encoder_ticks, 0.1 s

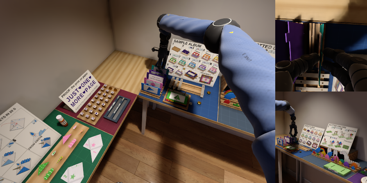R joints 89 6 -112 39 -75 16 144, 1026 -107 899, -1 0 -100, 94 -33 -1, 6, tips 0 -15 177, 15 13 178, -15 13 178. Torso joints 777. Base. Camera 138 3 1590, 65 6 -75, 9 -100 0
3057,2120,778,2489,1193,2227,3685,6,0,-15,177,15,13,178,-15,13,178,777,0,0,2048

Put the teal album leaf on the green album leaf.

3054,2119,778,2486,1194,2226,3684,6,0,-15,177,15,14,178,-15,13,178,777,0,0,2048
